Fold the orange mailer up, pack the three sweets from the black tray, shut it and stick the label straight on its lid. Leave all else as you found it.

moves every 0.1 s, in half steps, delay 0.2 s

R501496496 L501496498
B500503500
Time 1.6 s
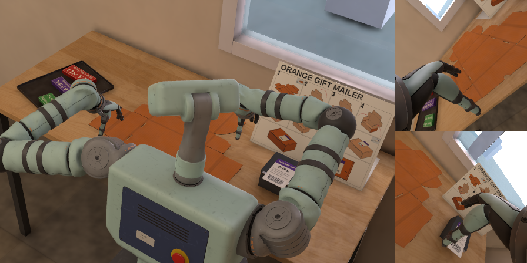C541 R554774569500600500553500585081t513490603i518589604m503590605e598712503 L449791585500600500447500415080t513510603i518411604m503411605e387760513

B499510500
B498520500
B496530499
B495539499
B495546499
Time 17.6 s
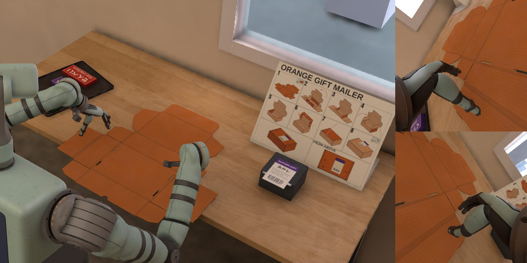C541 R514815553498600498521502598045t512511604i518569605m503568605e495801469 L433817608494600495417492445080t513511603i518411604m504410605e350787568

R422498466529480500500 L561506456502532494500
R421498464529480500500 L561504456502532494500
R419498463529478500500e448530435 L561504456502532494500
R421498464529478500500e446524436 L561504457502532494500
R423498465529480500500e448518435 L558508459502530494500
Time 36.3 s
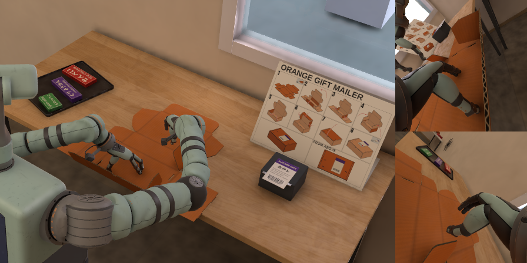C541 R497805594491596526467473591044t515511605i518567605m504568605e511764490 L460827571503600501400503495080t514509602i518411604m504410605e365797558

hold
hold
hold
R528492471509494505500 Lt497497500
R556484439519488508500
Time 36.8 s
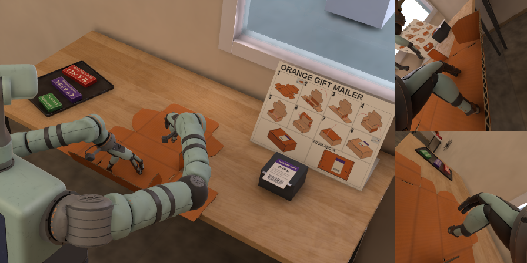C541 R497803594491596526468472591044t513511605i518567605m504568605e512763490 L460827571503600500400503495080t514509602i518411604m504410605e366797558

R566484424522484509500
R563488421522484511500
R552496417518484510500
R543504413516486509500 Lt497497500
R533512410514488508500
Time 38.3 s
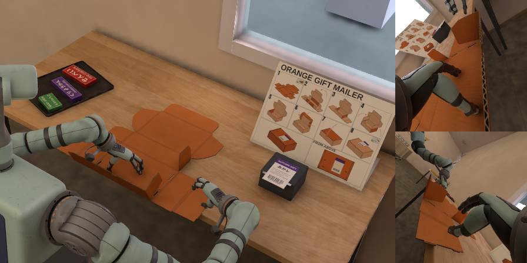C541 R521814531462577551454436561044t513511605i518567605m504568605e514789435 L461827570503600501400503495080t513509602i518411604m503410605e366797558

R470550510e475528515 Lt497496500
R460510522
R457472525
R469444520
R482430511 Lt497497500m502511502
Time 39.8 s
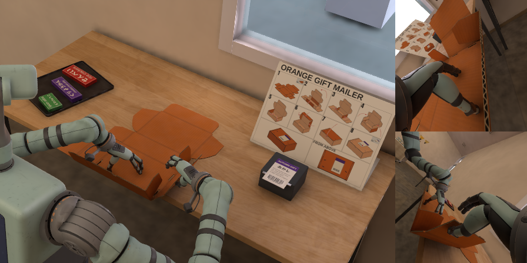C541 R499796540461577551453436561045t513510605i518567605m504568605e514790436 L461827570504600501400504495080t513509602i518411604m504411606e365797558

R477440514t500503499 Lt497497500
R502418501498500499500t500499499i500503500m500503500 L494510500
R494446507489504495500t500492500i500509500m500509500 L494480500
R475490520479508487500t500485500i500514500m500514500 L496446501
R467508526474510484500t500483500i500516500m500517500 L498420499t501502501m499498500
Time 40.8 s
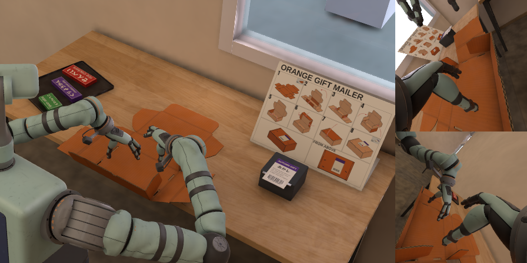C541 R484783552476591533453459578081t513490604i518589604m504589606e525771452 L459809571503600500400503495071t512502605i518415605m504420606e365790565

R467514526474512484500 L418504524501496482500t500498500i500504500m500503500e409526475
R468516522475512484500 L417510526501496484500i500499500e407524468
R470526522477510485500 L418514524501496484500t500492500i500502500m500502500e411520461
R472538523481508488500 L420514524503498484500t500499500i500501500m500501500e414516458
R473560519490504493500 L420512524503498484500t500496500i500504500m500502500e419512455
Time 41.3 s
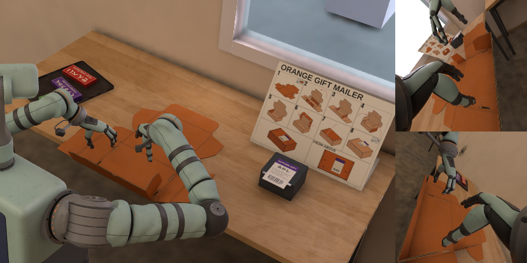C541 R477788559493599511459488590081t513490603i518588605m504590605e523763470 L440805577517599501402517492052t513493605i518427606m503429605e344793562

R473582515 L420512524501496484500t500503500i500501500m500500499e427510451
R478592512 L422512523501496484500m500499500
R483592508 L422514523503496484500m500499500
R489596503 L420514522502496486500
R494592500 L427512520502496486500e458504452
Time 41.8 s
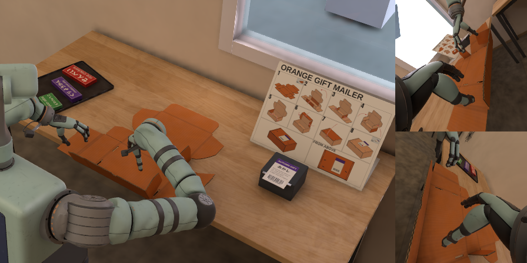C541 R470807564499600501461499592081t513490603i518588605m504590605e516770479 L418808584533594504406533490048t512491605i518430606m503430605e322796549

R499564498 L455506512501498490500e482506470
R501532496
R502518499
R501518496
R501518496
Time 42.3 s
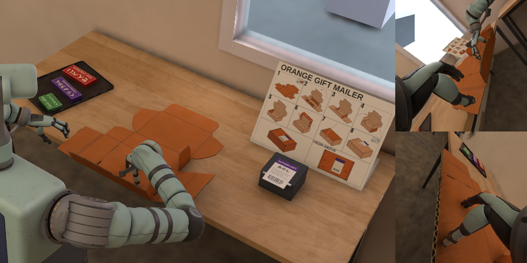C541 R468827565499600501461498592081t513490603i518588605m504590605e511781478 L404811589543590506410543488049t512492605i518429606m503429605e312797538

hold
Rm500499501
hold
Rt501501500
hold
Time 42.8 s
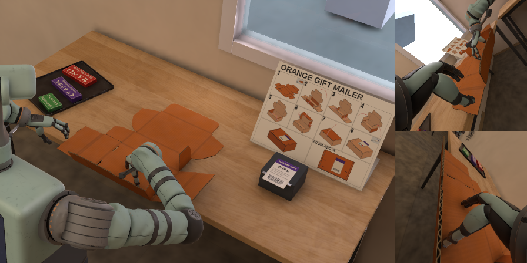C541 R468827565499600503462497592081t512489603i518588605m503590604e510782477 L404811589542590506410543488049t512492605i518429606m503429605e312797539

Rm500500502 L502498501
Rt502502501 L504498501
Rt502503501
hold
hold
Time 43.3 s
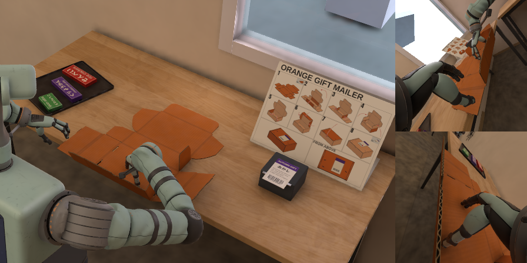C541 R468827565499600504461496592081t512488603i518588605m503590605e510782477 L404811589542590506410543488049t512492605i518429606m503429605e312797539

hold
Rt502503501
L500498500
Rt502504501 L495510490506498508500
L486526477516496517500
L479532471521496521500
Rt502505501 L480534469520496523500
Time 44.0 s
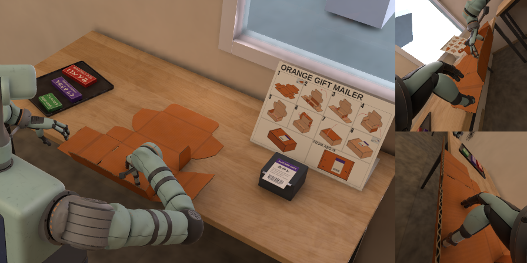C541 R468827565499600504461496592081t513489603i518588605m504590605e510782477 L403813588538592509409539488049t512492605i518429606m503429605e312797538

L486532469518494522500
Rt502505501 L493530467517492520500
Rt502504500 L518520461510484509500e528540448
L549508456501476498500e559558442
L555496477492480498500e566546482
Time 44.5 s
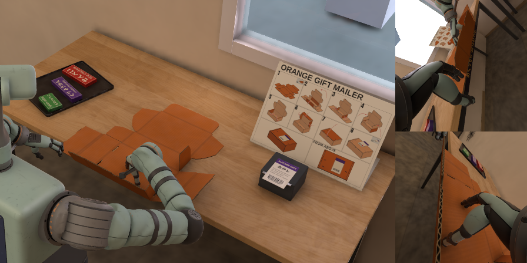C541 R468827565499600503461497592081t513490603i518588605m504591605e510782477 L399822579519594528404524488049t512492605i518429606m503429605e309800528

Rt502505501m500498502 L544486513486488504500e556520535
L538484532486490506500
L536484532486486504500
Rm500497501 L537486523489480501500
L537486517492474498500
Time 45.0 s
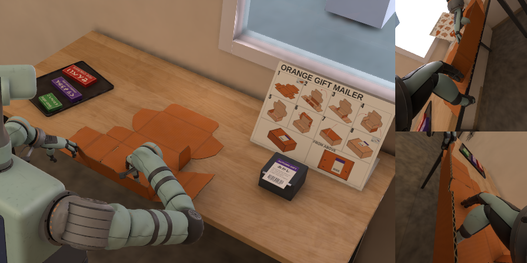C541 R468827565499600503461497592081t513490602i518588605m504591605e510782477 L411821578514597522407520471049t512492605i518429606m503430605e324809528

L537488509493470494500m500499500
L537490501496470493500
L535492494500470492500
L538494486505472489500i500501500m500501500
Rm499497502 L537494480505472489500t500496500i500502500e542516458
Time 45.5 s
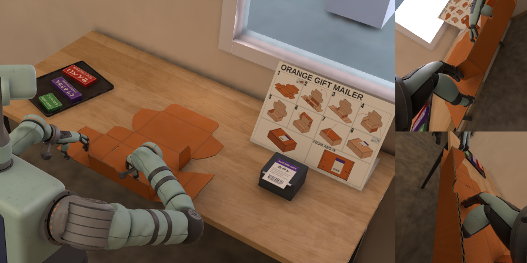C541 R468827565499600503461497592081t513489602i518588605m504590605e510782477 L421818581513597519418521446049t512492605i518430606m503430605e339813529

L538494478505474489500t501485498i500509499m500505499e534510470
Rm499496502 L540496477500474494500t502474494i500516497m500509498e536506484
L543500475490476497500t500501500i501501500m500501500e550504494
L535500481489484501500t499504501i501500501m500503501e546500501
L524500488491494503500m500503501e533498508
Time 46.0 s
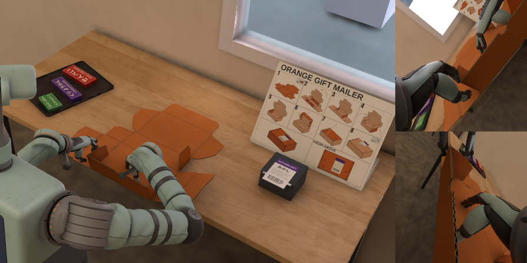C541 R468827565499600503461497592081t513490602i518588605m503591605e510782477 L432817575515596524437528427022t513475602i517442604m504436604e351817521

L516498494490500505500t501502500e523496513
L514500494490500505500t501494499i500504499m500501499e521494515
Rm500495501 L514500496490500505500t502485497i500508498m500502499e521494515
L512500495490500505500t501488498i500506499m500501500e521494515
L510498495492502506500t502484496i500508498m500503499e517496513
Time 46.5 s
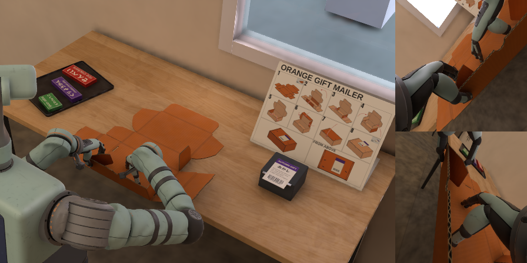C541 R468827565499600503461497592081t513490602i518588605m503591605e510782477 L438818572510598515440518422029t512482604i518441605m504439604e360816523

L508498494494502505500t503480493i499512496m500505498e511496512
Rm499495502 L507496496495500503500t503478491i499513495m500506498e507496512
L506498495495500503500t503480491i499512495m500505499e507496512
L506498495495500503500t503481490i500513494m500505499e507496511
L507496496495500503500t504480489i500515493m500504499e507494511
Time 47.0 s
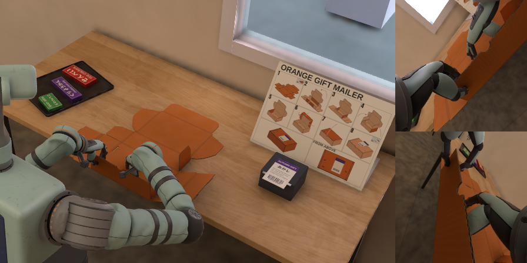C541 R468827565499600503461497592081t513489602i518588605m504590605e510782478 L439818570506599509440511421006t512467601i517450603m504445603e364815526

Rm500494502 L508496494495502503500i500516493e507494512
L509498492493502502500t506475486i500522490m500508498e507496512
L509498492t506475486e508498509
Lt507474486i501524489m500507499e506498502
L508498494t507472484i500525488m501506498
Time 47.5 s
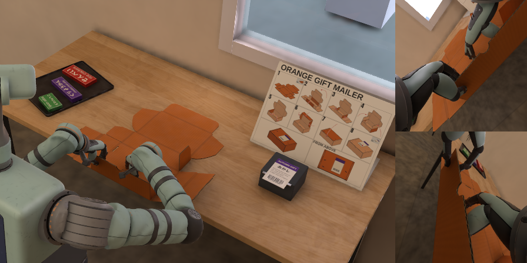C541 R468827565499600503461497592081t513489602i518588605m503589605e510782477 L440818569503600505440505420001t511465600i516450603m503451601e365814529

Rm500496502
Rm500496502 Lt507470482
Rm500496503 Lt506473486i499522489
L510500495t502487495i500510496m500502499
Lt500500499i499500500m499500500e498496514
Rm501497502 L509500497t500501499i500499500m500499500
L508500500i500498500m500498500e494492519
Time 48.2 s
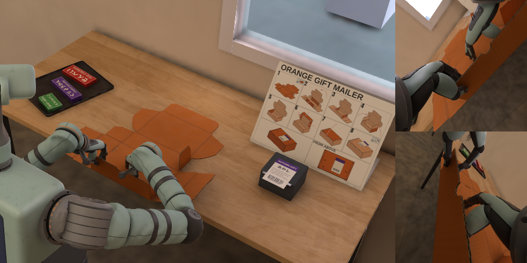C541 R468827565499600504461496592081t513490602i518588605m503589606e510782477 L440818569503600505440505420002t511467602i517452604m504453602e365814530

L505482504t501500500i500498500m500497500e499486533
L503456505t502501500i500496500m500496501e508480542
Rm500496501 L502442507t502511501i500489500m500488502e517476547
L502440507t502519501i501481500m500483502e519474547
Rt500504501 L501456504t502519501e516480532
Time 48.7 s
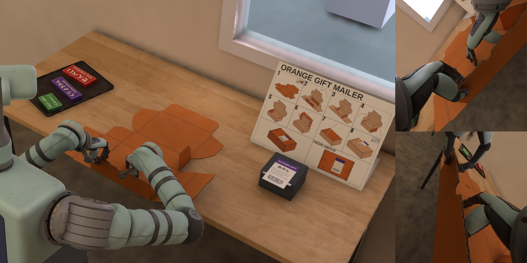C541 R468827565499600503461496592081t514491603i518588605m504590606e510782477 L442814569503600504439505421011t511473603i517447605m504450602e365811537

Rm500496501 Lt501509501i501494500m499493501e507490512
Lt500501501
Lt500498500i500502500
Lt500498500m500499500
Rm500497501
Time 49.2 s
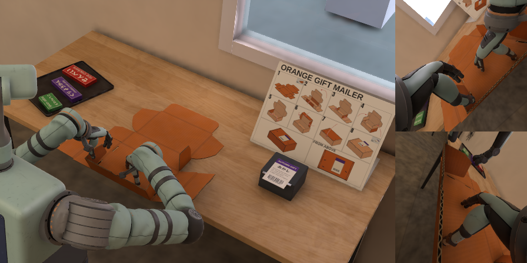C541 R468827565499600503461497592081t513491603i518588605m504590605e510782477 L442805570503600504439505421046t513491605i518431605m503433605e368807544

hold
hold
L498500501
Rt500504500
L499498502
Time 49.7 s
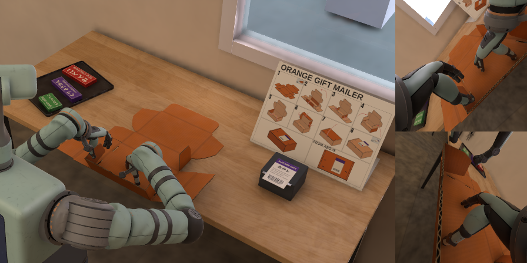C541 R468827565499600503461497592081t513491603i518588605m504590605e510781478 L442805570503600504439505421044t513489605i518432605m503432605e368807544

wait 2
Rt499504501
L499498504
L492492527508506494500
Rm500496502 L482486559517512486500
L475486576520516481500
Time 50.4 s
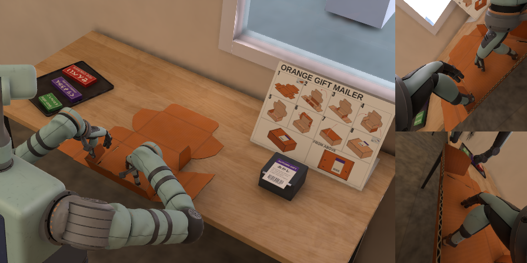C541 R468827565499600503462497592081t513491602i518588605m503590605e510781478 L442805571504600505439506421044t513489605i518432605m503432605e368807544

L475486578521518479500
L482490576518518480500
L487498573516520480500
Rm500496502 L493504565514524481500
L496510555511528484500
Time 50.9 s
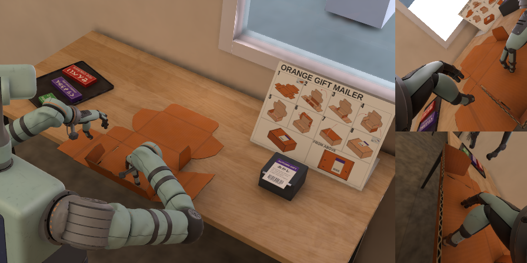C541 R468827565499600503462497592081t513491602i518588605m503590605e510782477 L437802591522595520430530435044t513489605i518432605m503432605e348800555

L500514550507530483500
L504516551505530483500
L506520552506530485500
L506522550506530485500
L506520550505530483500
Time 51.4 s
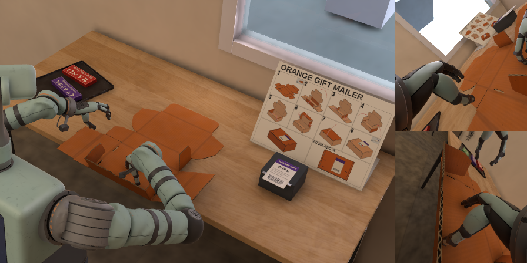C541 R468827565499600503462497592081t513491602i518588605m503590605e510782477 L438805606542589519422546458044t513489605i518432605m503432605e335792561

L502520555506526485500
R501518496501500496500 L501520559506524485500
R501518496509500492500 L507520552507528483500
R501518496513500491500 L511528539506524485500
R501518496513500491500 L517538528505516491500
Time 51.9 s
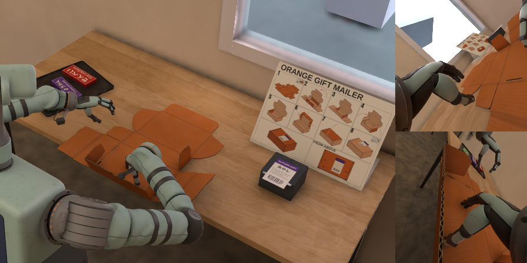C541 R468827565501600505461496592081t513491602i518588605m503589606e510782477 L439811621558581511421559482044t513489605i518432605m503432605e338784568

R501518496514500489500 L520546518503508497500
R503518497515500490500m500498501 L522552511
R503518497510500495500 L525536501500500500500
L528512491
L529502488
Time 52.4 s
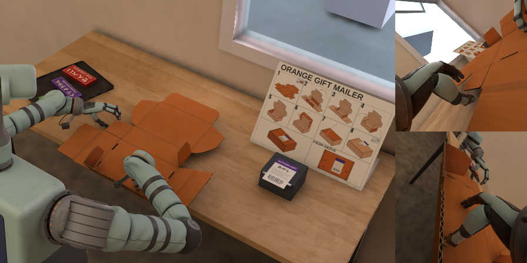C541 R467827565510598519461486591081t513490602i518588605m504589606e509786473 L444822626564577506424564493044t513489605i518432605m503432605e358789566

Rm500498500 L529498488
R506518502495500503500 L527484487499498502500
R506518502488500507500 L525468485501500504500
R506516502485500510500 L528460483499500510500
R506516502485500510500 L532462482497500518500
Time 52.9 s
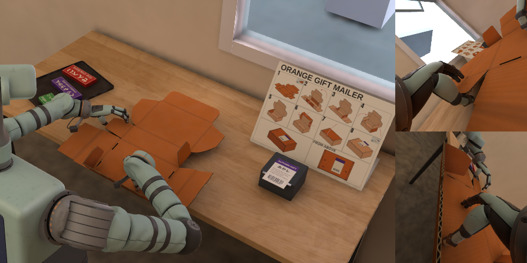C541 R467827565509598517461488591081t513490602i518588605m503589605e509786472 L451820623563577507423563492045t512490604i518432605m503432605e362790565

R506518502483500509500 L537470480498500520500e497458530
R506516502483500509500 L540476478498500520500t501499500
R504516499489500507500 L542484477498500522500t501498500
Rm500497502 L545492476498500522500
R503518497498500501500 L545500476498500520500
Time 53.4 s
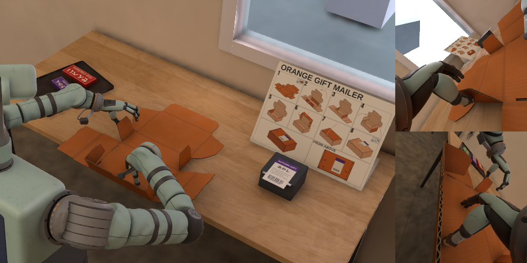C541 R468827565500600503462497592081t513491602i518588605m504590604e510782477 L461813617549587505414549492045t512490605i518432605m503432605e361782572

L542508477496500520500t501497500
L537518480496500520500
L535526479499500518500
Rm500497502 L530528484500500515500
L522526490
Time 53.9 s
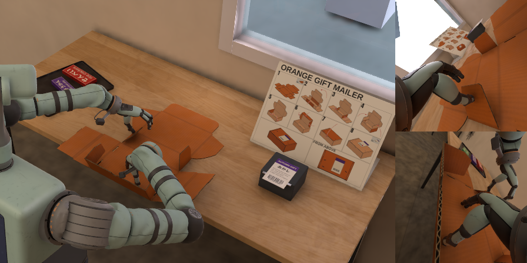C541 R468827565499600503462497592081t513491603i518588605m504590605e510781478 L471816611532595503406532491044t512489605i518432605m503432605e372774574

L515528492
L511528493t501499500
L507518496
hold
Rm500497502
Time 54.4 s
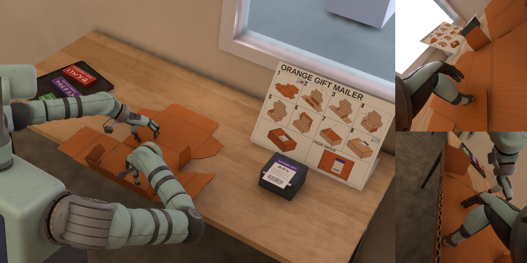C541 R468827565499600503462497592081t513491603i518588605m504590605e510781478 L476823608527596503404527490043t512488604i518432605m503432605e380774571

Lt502500500
R502518499
Lt503500500
hold
Lt503500501
hold
Rm500496501
Rt500503500 Lt503500501
hold
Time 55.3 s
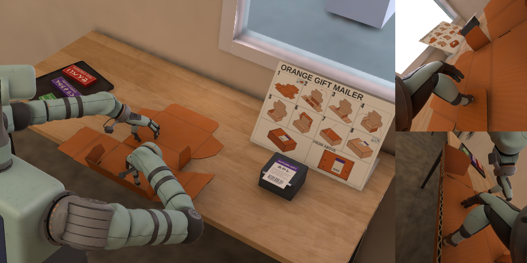C541 R468827565499600503462497592081t513491602i518588605m503590605e510781478 L476823608526596503404527490043t512488604i518432605m503432605e381774571

hold
Rt501504501 L501508498
L498478499t504501500
L496438501
Rt500504501 L493410502t502501500e470454531
L490406499t499500500
L492436500t497500500
L498474501
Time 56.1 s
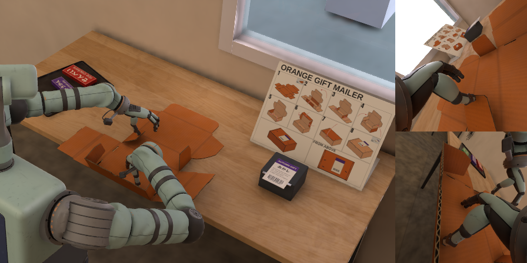C541 R468827565499600503462497592081t514491602i518588605m504590605e510781478 L475812608527596503404527490044t516489605i518432605m503432605e376769575

hold
hold
hold
hold
hold
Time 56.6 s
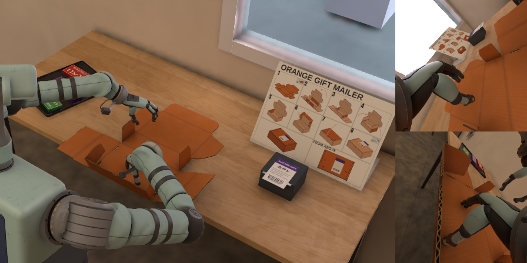C541 R468827565499600503462497592081t513491602i518588605m504590605e510781478 L475803608527596503404527490044t513489605i518432605m503432605e374764578

R497494516 L493498504490488499500t500506500i500494501m500494501
R494474536 L488496507480478498500t500511500i500489501m500489501
R489480557t499499501m499500501 L483496508478474498500t500516500i500485500m500484500
R486500561t499497500m500502499 L482494505478474496500t500516498i500486498m500484499
R489510536t500496500m500503499 L482492503478474496500i500490498
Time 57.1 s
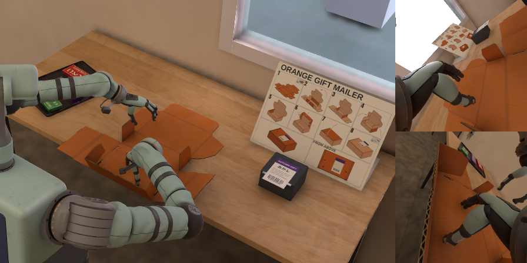C541 R468825569499600502462498592081t513494603i518588605m503587606e509780481 L473803609528596498406527480055t513494605i518426606m503426606e372764578

R495514509 L482492503478474498500
R501516498 L484494504476474497500i500498500
R501518496 L486496504476474497500t500501500
R501518496 L486498506478474498500
L485500508478474498500
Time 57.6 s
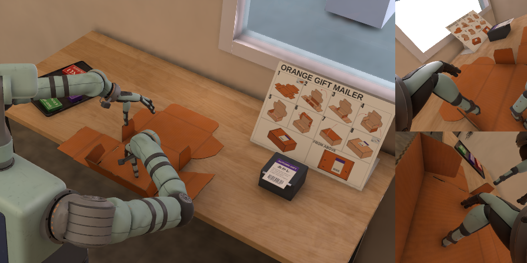C541 R466827578499600502462497592081t513489603i518588605m503589605e504779488 L469802611533593485415522452080t513510603i518411604m503411605e367763580

L487500509476474497500
Rm501500501 L488500507478474498500
L490500505478474496500
Rt500501500 L490500505478474496500
L488500505476476495500
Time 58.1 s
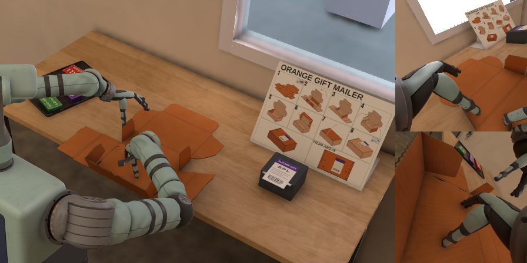C541 R466827578499600503462497592081t513489603i518588605m503589605e504780488 L465802612541588474431511429080t513511603i518411604m503411605e363762580

L490502505476482491500
L490506505478490483500
Rt500502501 L491510503478496477500
L493512504479498473500
L496512505479498473500
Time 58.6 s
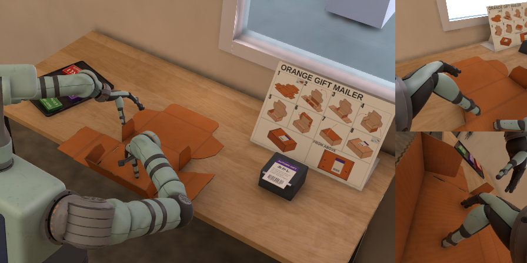C541 R466827578499600503462497592081t513488603i518588605m504590605e503780488 L463802614553577465446499416080t513510603i518411604m503411605e359764580

Rm500501502 L499514504477498472500
L499518502477498472500
Rt500502501 L499520502479498473500
L498526499479498473500
L497556497479498479500
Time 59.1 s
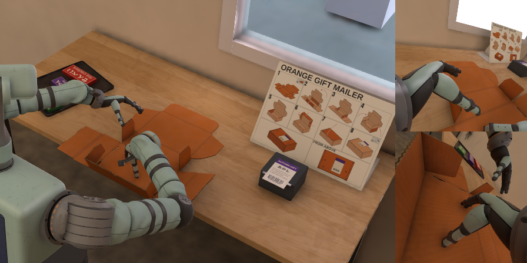C541 R466827578499600504462496592081t513489603i518588605m503590605e504780488 L462805614571552452446494416080t513510603i518411604m503411605e358776575

L494578492479498487500
R501518498 L489544482484498491500
Rm501501501 L483494474490498491500
L478472468492498491500
L477470466492498491500e447504497
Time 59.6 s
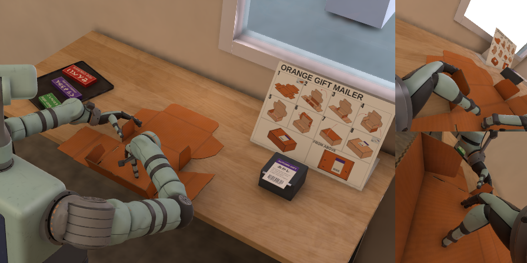C541 R466827578499600504462496592081t513489603i518588605m504589606e504780488 L461817612579529445446488416080t513510603i518410604m503411605e363789566

L477472466492500491500i498504502e449504495
L477474464492500491500i498505502m500502501
L476476462490498491500i498505502m499505502
Rm500501500 L477480460488498490500
L475486459490500491500m498509502
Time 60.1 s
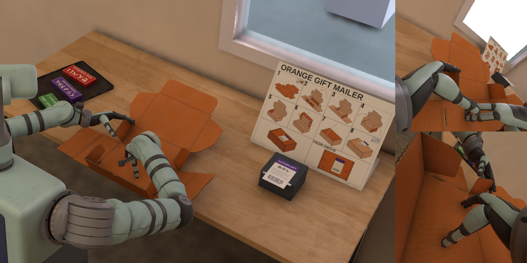C541 R466827578499600504462496592081t513489603i518588605m504589606e504780488 L455809604581519445447487416080t513510603i518409604m505405604e349792564

L473492459490500491500i501499500m497510503
Rt499503501m500502501 L475500457490500493500m497510502
R501510496 L477506460490500493500m496509502
R503476490 L479510465493500496500i500498499
R505438483t500504501i500497501m500497501 L484512470494500498500t500498501i500503501m497505500
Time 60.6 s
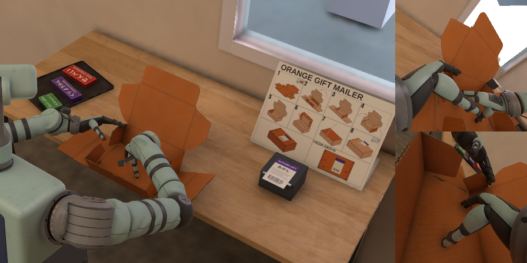C541 R466827578499600503462496592081t513489603i518588605m503590605e503780488 L448806593584507446447485417080t513510603i518412605m506410605e338795558

R502412471t500507501i500491501m500490500e538454491 L490508478t500492501i500505500m498504499
R495414461504498501500t500511500i500489500m500487499 Lt500490501i500504500m498503499
R490438457513500506500t500512500m500490499 Lt500496501i500501500m498504500
R484460456524500511500i500496498m500490499 Lt500498500i500498499m498504500
R479476452529498515500m500495500 Lt500499499i500497498
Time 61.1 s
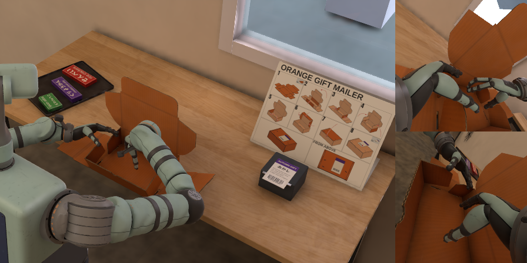C541 R466812573499600504462496592069t512498605i518579607m504582606e511773485 L445808588584503446447484417073t513504605i518419607m505417605e333798553

R474484448529498515500t500502500m500499500 L501498496i500492498
R472488446530500513500t501516499i500490500m500496500 Lt500498500i500496499m498502500
R470490445530500513500t501500500i500497500m500498500 Lt500483501i500507501m498508500
R472492448530500513500t500497500 Lt501468498i500521502m499513499
R476500453530500513500 Lt502462494i499525500m499514499
